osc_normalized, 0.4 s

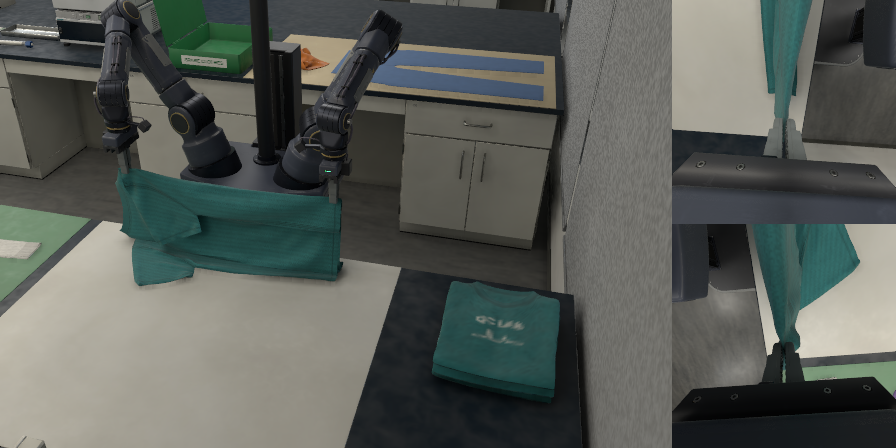R 304 -297 246, 0 0 -100, 100 0 0, 4. L 306 314 246, -1 1 -100, -100 -1 1, 4. Base. Camera 1791 718 1128, -82 -22 -53, -26 97 0

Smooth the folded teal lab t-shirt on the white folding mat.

[0.000, 0.000, 0.000, 0.000, 0.000, 0.000, 0.97, 0.000, 0.000, 0.000, 0.000, 0.000, 0.000, 1.00, 0.000, 0.000, 0.000]
